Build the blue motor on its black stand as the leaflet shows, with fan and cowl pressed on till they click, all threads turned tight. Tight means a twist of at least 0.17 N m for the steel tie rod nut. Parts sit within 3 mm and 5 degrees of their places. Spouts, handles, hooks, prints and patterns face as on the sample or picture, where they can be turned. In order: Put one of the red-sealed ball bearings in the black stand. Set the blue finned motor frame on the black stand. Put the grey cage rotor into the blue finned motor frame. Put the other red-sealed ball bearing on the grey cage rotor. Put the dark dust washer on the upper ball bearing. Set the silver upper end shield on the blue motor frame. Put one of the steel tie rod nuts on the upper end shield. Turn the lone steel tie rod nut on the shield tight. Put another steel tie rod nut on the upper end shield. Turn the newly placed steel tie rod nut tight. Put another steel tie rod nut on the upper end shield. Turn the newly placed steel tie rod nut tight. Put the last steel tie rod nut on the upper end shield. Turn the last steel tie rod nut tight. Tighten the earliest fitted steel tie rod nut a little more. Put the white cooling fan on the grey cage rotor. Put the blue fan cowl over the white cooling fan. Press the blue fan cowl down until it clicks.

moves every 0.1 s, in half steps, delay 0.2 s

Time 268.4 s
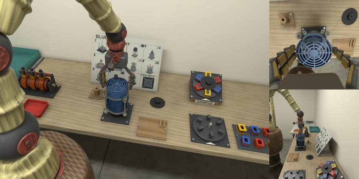C542 R486657430500600500599500484116e451515362

R501470498
R501480498
hold
hold
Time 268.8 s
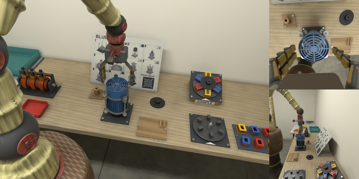C542 R486652429500600500599500484116e450513359

hold
R500496496500500500468
hold
hold
R501498498
